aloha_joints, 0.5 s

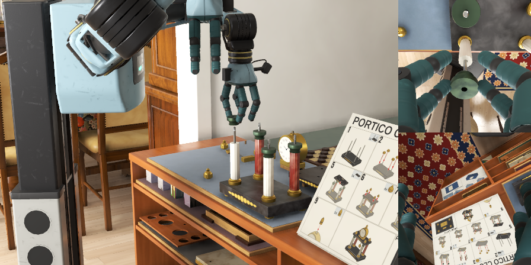R joints 127 73 -83 136 130 -109 -19, 268 -231 424, 0 0 -100, 0 100 0, 112, tips 19 -66 131, 19 66 131, -19 66 131, -19 -66 131. L joints 101 59 -104 132 -89 83 13, 351 174 227, 0 0 -100, 50 -87 0, 26, tips 18 21 131, 19 -21 131, -19 -22 131, -19 22 131. Torso joints 751. Base. Camera 276 -1463 603, -2 97 -25, 100 1 -2
[1.759, 1.022, -1.807, 2.312, -1.546, 1.447, 0.225, 0.23, 0.018, 0.021, 0.131, 0.019, -0.021, 0.131, -0.019, -0.022, 0.131, -0.019, 0.022, 0.131, 2.218, 1.271, -1.457, 2.378, 2.262, -1.908, -0.331, 1.00, 0.019, -0.066, 0.131, 0.019, 0.066, 0.131, -0.019, 0.066, 0.131, -0.019, -0.066, 0.131, 0.751, 0.000, 0.000, 0.000]

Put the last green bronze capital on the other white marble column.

[1.736, 1.018, -1.822, 2.310, -1.578, 1.428, 0.230, 0.23, 0.018, 0.021, 0.131, 0.019, -0.020, 0.131, -0.019, -0.010, 0.128, -0.019, 0.010, 0.128, 2.218, 1.272, -1.457, 2.378, 2.262, -1.908, -0.331, 1.00, 0.019, -0.066, 0.131, 0.019, 0.066, 0.131, -0.019, 0.066, 0.131, -0.019, -0.066, 0.131, 0.752, 0.000, 0.000, 0.000]
